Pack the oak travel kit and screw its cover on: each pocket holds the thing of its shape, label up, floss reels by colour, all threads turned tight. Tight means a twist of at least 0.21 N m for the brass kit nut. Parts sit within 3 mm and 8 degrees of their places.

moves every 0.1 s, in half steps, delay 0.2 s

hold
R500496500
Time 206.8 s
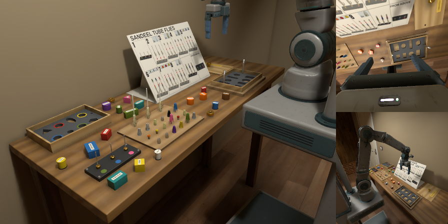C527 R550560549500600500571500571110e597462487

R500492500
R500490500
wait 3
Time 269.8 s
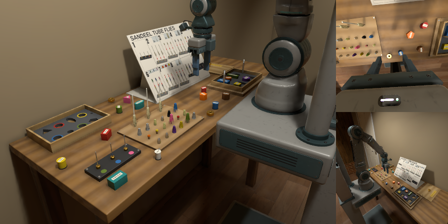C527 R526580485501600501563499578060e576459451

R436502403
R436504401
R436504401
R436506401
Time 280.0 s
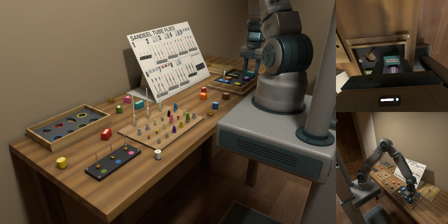C527 R597611565500600500579500438043e575485512

R499516498
R500512500
R500508500
hold
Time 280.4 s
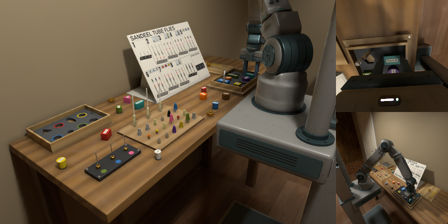C527 R597614565500600500579500438043e575487513

hold
R500502500500500500510
R500502500500500500506
hold
hold
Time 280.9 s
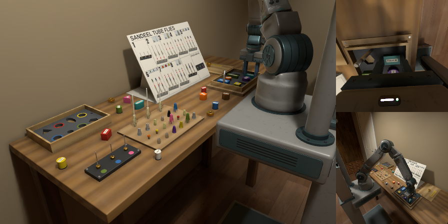C527 R597614565500600500579500438053e576487514

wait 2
R500482500
R500462500
R498436499
R495420497500500500489
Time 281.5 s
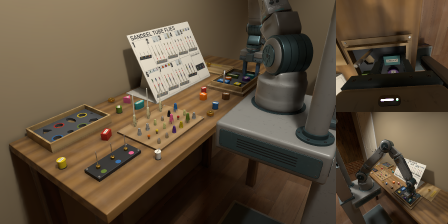C527 R597612565500600500579500438049e575485512

R484404488500498500500
R471398477
R450406462500496500500
R436420449500494500500
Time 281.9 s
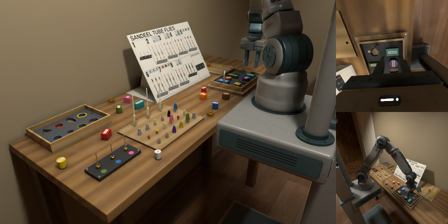C527 R595595563500600500579501439038e573476500

R426434439498494501500
R419444437498494501500
R416454434498492501500
R413462432500492500500
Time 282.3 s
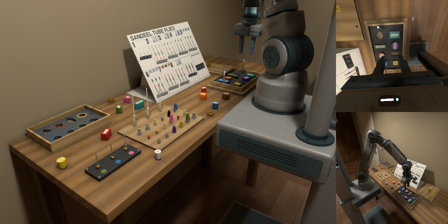C527 R582579552500600500581501442038e571466481

R412468428500492500500
R410472429498492501500
R408476430498492501500
R408480430498492501500
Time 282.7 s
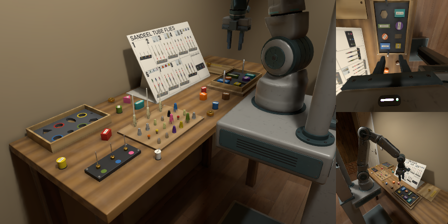C527 R564572538500600501584500446038e574461466

R408482428498492501500
R409486425498492501500
R408488428500494500500
R408492428500492500500
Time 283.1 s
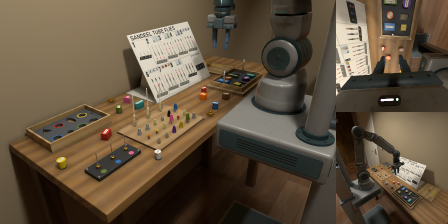C527 R548568525500600500587500451038e576460459

R408494428499492502500
R407496426499492502500
R407498426498492501500
R407500426498492501500
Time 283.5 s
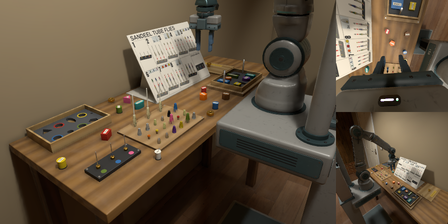C527 R528566508500600500590500456038e576459454

R408502428498492501500
R408504428501492502500
R408508428501492502500
R408510428501492502500
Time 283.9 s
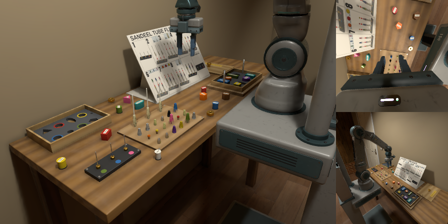C527 R511566495501600500592499460038e572459454

R410512427498492501500
R410514427498492501500
R410516427498492501500
R410520427500492500500
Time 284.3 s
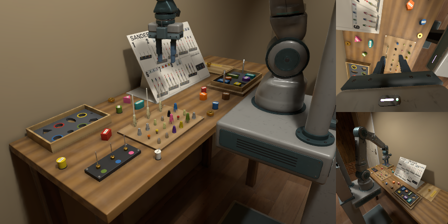C527 R491568478500600500594500466038e559462454

R410524429501492502500
R410528429501494502500
R413532430499494502500e424536496
R413538430498492501500e422542494
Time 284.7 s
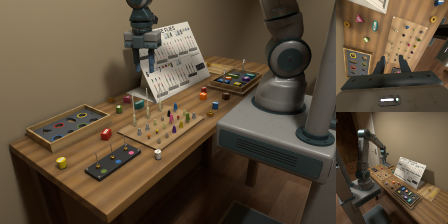C527 R475572465501600500596500471038e548466453

R416546436500492500500e421548490
R421556437500492500500
R429570443501494502500
R439580452501496502500
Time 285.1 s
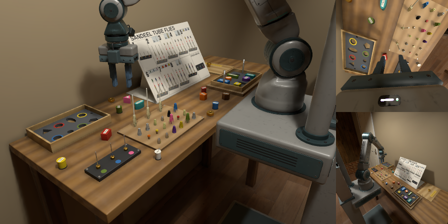C527 R457579451501600500597499475038e532475452

R461588469501496502500
R477588483
R493576496
R498560501
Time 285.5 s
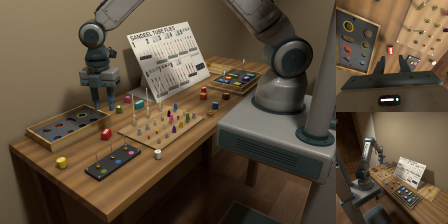C527 R445595441501600500598499479038e517487448

R500540500
R502524499
R500510500
hold
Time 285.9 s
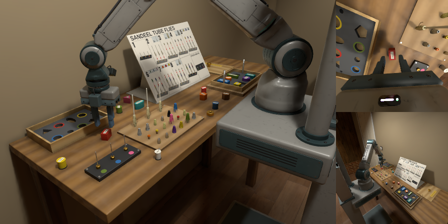C527 R444608440500600500598500479038e511493447

R501500502
hold
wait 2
R502508499
R502518499
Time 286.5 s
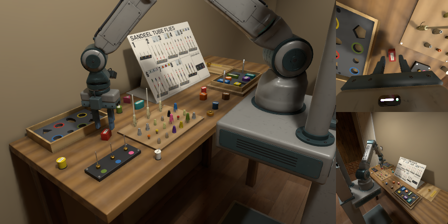C527 R444609440500600500598500479038e510494447

R502526501
R501526502
R500518500
R500510500
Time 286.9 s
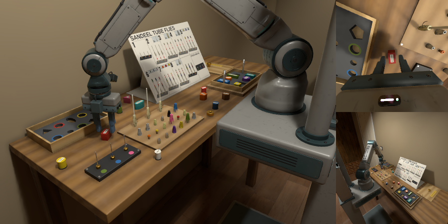C527 R444614440500600500598500479038e509496447

hold
hold
R500502500500500500462
hold
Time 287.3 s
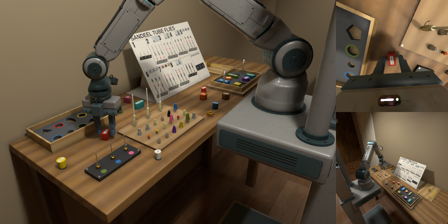C527 R444615440500600500598500479038e508497447

hold
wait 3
R500482500
R501462502
R504436507
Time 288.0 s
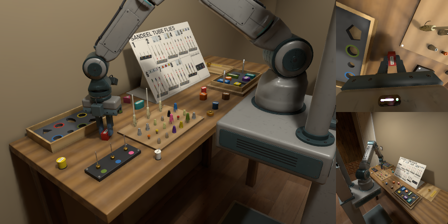C527 R444615440500600500598500479021e508497447

R511420516500496500500
R522410535500492500500
R534410555500490500500
R545420575499486498500
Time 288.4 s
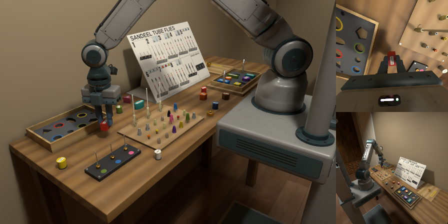C527 R445602442500600500598501481021e516487448

R554432583499482498500
R560446590499482498500
R566456592500482500500e563460543
R569464593500480500500
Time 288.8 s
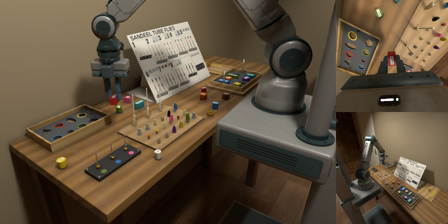C527 R453588455500600500599500490021e526479454

R572468590500478500500
R576472589499478498500
R578476589502480499500
R582482588502480499500
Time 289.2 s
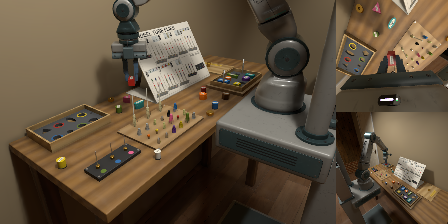C527 R467580474499600500600501504021e539472462

R583486585500478500500
R587488582499478498500
R590490579499478498500
R593494576502478499500
